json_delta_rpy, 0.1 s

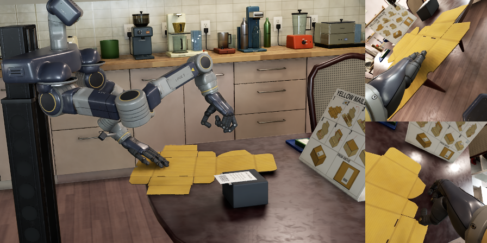R 587 -132 921, -29 4 -96, 95 -13 -29, 27, tips 16 18 106, 16 76 108, 6 44 74, -10 40 66, -21 39 60. L 298 21 726, 13 -5 -99, -93 34 -14, 30, tips 56 -104 75, 27 -143 97, 5 -154 102, -18 -145 98, -39 -119 90. Base. Camera 601 -1784 1368, -7 97 -24, 100 7 -4

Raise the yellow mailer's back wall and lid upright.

{"left": {"grip": 0.15}}
